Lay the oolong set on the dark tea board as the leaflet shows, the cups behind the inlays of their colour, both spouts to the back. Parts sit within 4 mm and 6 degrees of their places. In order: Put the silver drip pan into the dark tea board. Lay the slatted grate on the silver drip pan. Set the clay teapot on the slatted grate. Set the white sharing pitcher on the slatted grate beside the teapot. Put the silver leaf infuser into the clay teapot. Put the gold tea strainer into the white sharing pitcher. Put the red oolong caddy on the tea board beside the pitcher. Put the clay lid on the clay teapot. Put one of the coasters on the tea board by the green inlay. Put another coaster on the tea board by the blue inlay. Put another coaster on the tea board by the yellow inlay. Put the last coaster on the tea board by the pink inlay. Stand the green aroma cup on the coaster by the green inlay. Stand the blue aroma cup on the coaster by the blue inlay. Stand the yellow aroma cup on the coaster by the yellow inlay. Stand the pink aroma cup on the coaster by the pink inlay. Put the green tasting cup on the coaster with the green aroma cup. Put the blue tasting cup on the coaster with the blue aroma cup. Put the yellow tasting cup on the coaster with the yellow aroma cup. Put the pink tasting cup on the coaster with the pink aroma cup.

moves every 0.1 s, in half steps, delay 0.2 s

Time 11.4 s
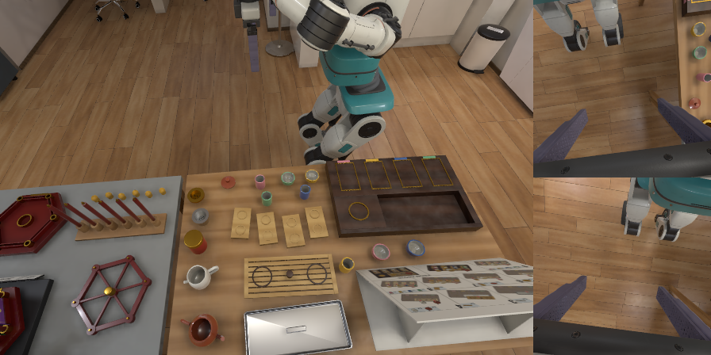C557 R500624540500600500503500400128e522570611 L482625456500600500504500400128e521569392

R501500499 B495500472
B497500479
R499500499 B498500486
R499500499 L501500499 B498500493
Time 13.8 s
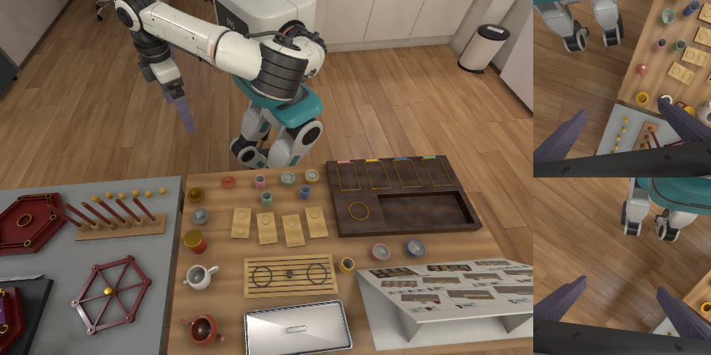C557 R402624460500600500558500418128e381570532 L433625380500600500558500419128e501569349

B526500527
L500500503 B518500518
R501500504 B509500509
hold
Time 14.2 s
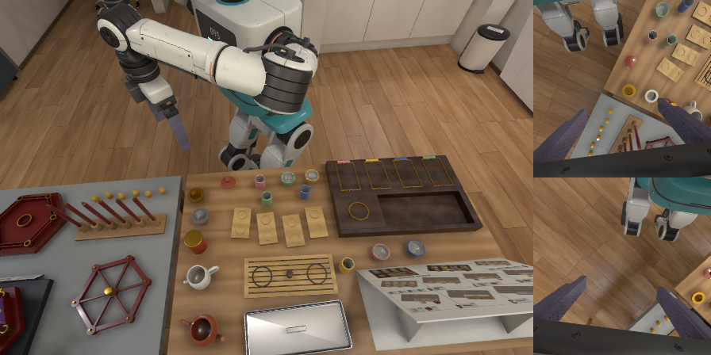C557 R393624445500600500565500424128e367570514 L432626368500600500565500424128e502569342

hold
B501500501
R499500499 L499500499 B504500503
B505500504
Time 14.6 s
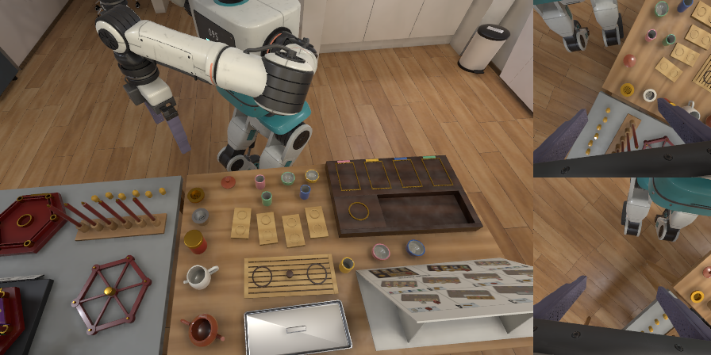C557 R393624445500600500565500424128e366570514 L432625368500600500565500424128e502569342

B505500505
B505500506
B506500506
B507500506
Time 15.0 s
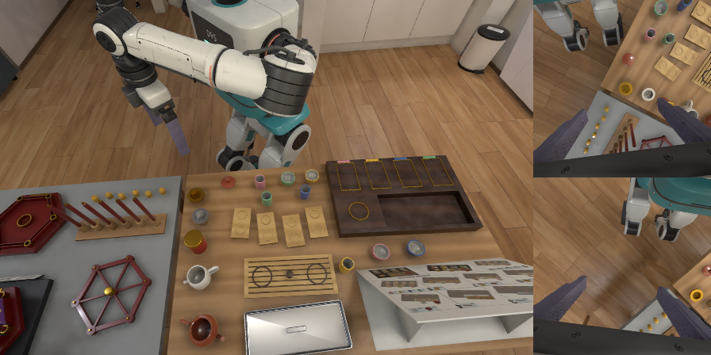C557 R392624442500600500566500425128e364570510 L432625365500600500566500425128e502569341

B508500507
B508500509
B509500509
B509500509
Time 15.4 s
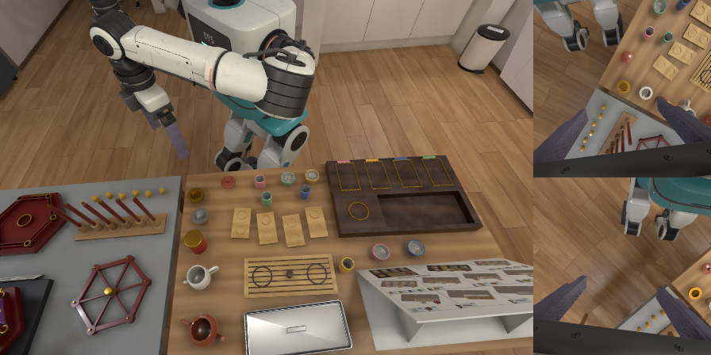C557 R390624437500600500568500427128e360570505 L431625362500600500568500427128e502569339

B510500509
B510500510
B510500510
B510500511
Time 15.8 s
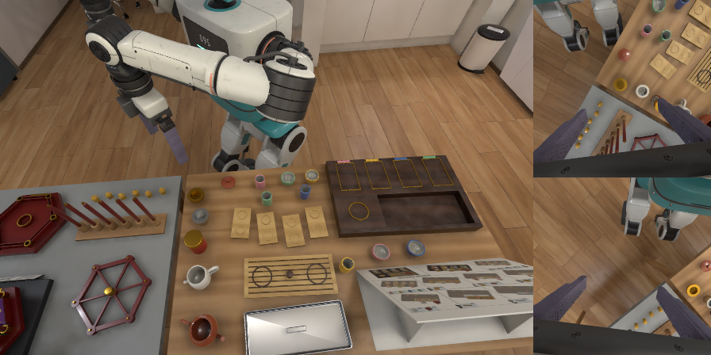C557 R387624432500600500570500429128e356570499 L431625358500600500570500429128e503569337

B510500511
B510500510
B511500510
B511500510
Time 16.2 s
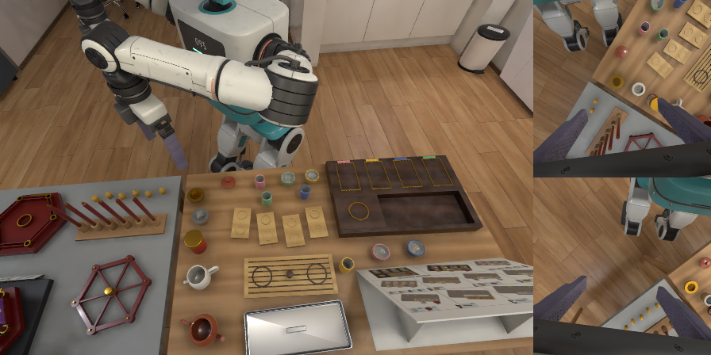C557 R385624426500600500572500431128e351570492 L431625353500600500573500431128e503569334

B510500510
B509501510
B509501510
L500500500 B509500509
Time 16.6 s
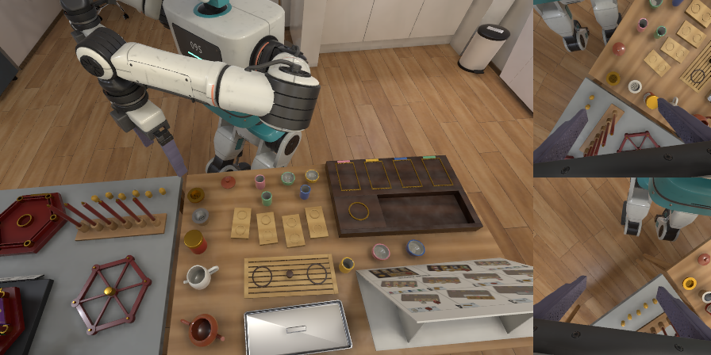C557 R383624419500600500574500433128e347570484 L431625348500600500575500434128e504569332

B509500508
B508500508
B507500507
B506500506
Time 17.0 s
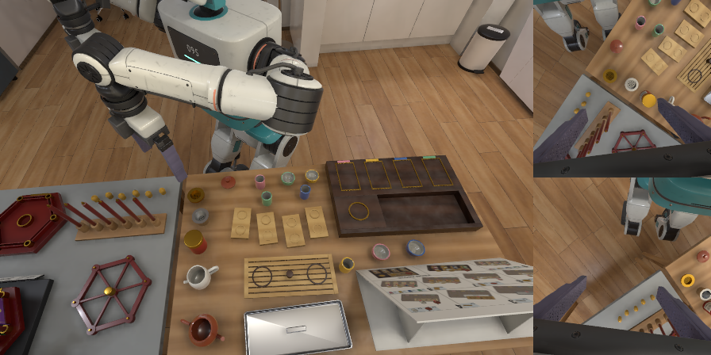C557 R381624414500600500576500435128e344570478 L432625344500600500576500436128e505569330

B506500506
B505500505
B504500504
B503500503
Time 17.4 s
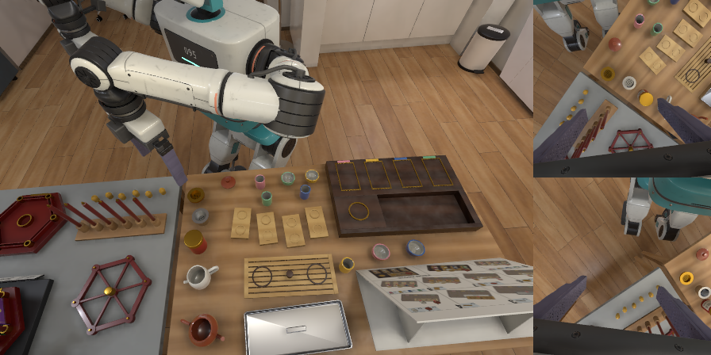C557 R380624411500600500577500437128e342570474 L432625342500600500578500437128e505569329

B502500503
hold
B501500500
hold
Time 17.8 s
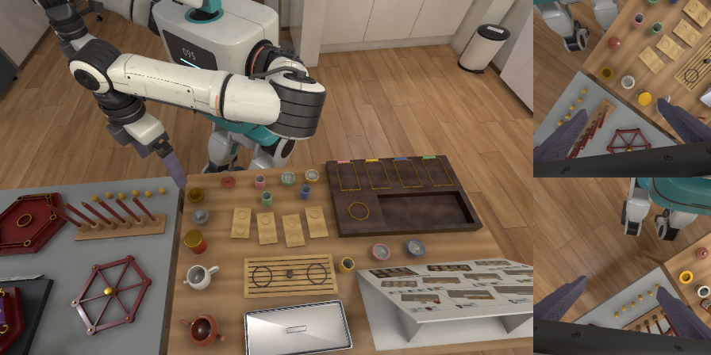C557 R380624409500600500578500437128e341570472 L432625341500600500578500438128e506569328

hold
hold
hold
hold
hold
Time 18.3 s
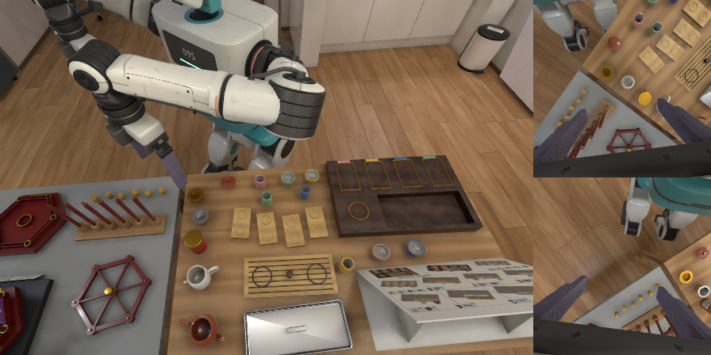C557 R380624409500600500578500437128e341570472 L432625341500600500578500438128e505569328

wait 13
R487500506500506500500 L500500500500472500460
R471500515500512500500 L500500500500440500460
R456500526500520500500 L499500501500416500460
R447500534500526500500 L500500500500402500460e505478512
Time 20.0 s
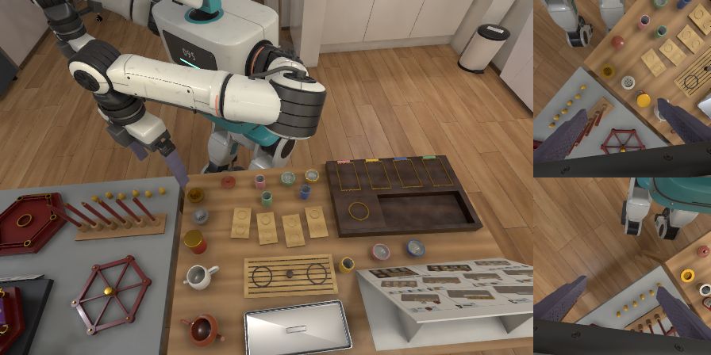C557 R377624411500600500575500434128e340571475 L432625340500600500590500457126e506568328

R445500538500528500500 L500500500500396500460
R445500541501528501500 L500498500500394500476
R445500544501526501500 L500500500500394500500e505476514
R451500547500526500500 L500500500500394500500
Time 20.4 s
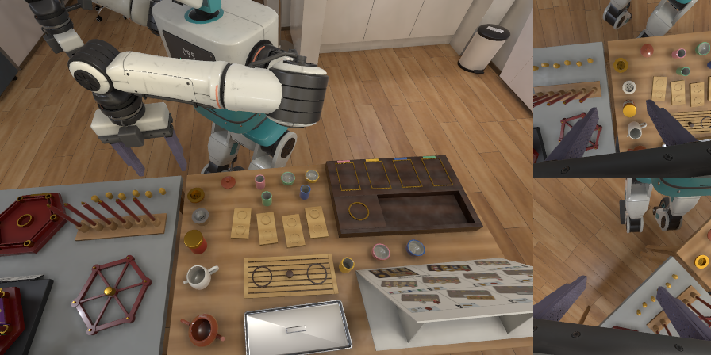C557 R365624419500600500559500420128e339577487 L432625340500600500594500533088e506564331

R453500550500528500500 L501498501500394500500
R456500550501526501500 L500500500500394500500e505476517
R467500541501520501500e509516537 L500500500500396500500
R478500530501516501500 L501500499500402500500
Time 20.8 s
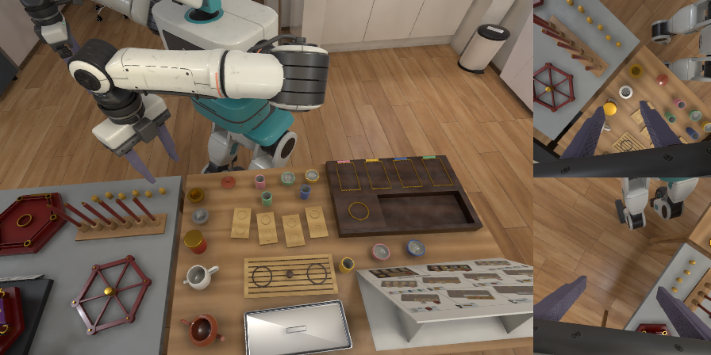C557 R354624430501600499542499409128e340584499 L432625341500600500540500592064e507558334

R488500516 L511508488500432500500
L524518476500466500500
R501500499500500500500 L541530458499474501500
L556542445499468501500e554522492
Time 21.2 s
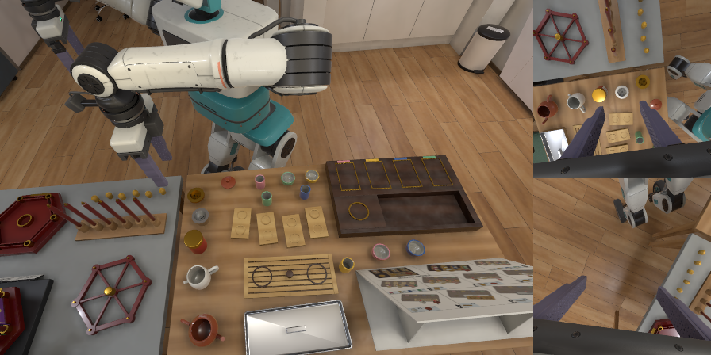C557 R351624434500600500535500406128e341585503 L435627338500600500488500599064e510557336

L561546440500466500500e559538485
L562546437500464500500e559554479
L562548437500464500500e558564481
L563548438499464499500e553560487
